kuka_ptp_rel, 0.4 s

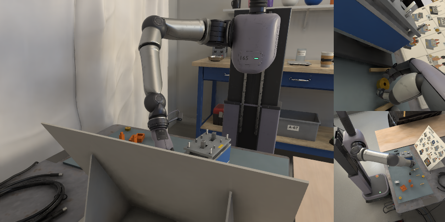R joints 100 37 30 88 0 -2 -77, 530 -153 762, 0 0 -100, 75 66 0, 18, tips 13 22 104, 20 54 105, 6 52 105, -8 34 49. Torso joints 776. Base. Camera 1101 138 1146, -85 -43 -31, -45 89 0

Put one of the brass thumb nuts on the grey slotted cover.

PTP_REL {A1 15.52, A2 -2.06, A3 -8.63, A4 8.05, A5 2.22, A6 -2.47, A7 4.86}
GRIP(2.9)
SET_thumb({thumb_x -0.1, thumb_y 1.9, thumb_z -0.9})
SET_index({index_x -0.6, index_y -1.4, index_z -0.9})
SET_ring({ring_x 0.0, ring_y 1.0, ring_z -0.9})
